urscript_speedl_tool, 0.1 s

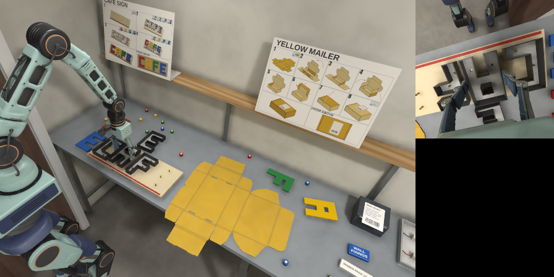R -358 917 915, -1 100 -1, -85 0 52, 89. Base. Camera 1760, 3 66 75, 100 -5 0

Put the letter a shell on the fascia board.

speedl(in_tool([-0.002, 0.002, 0.030, 0.00, 0.00, 0.00]), a=5)
rq_move(111)
set_base([0.000, 0.000, 0.00])
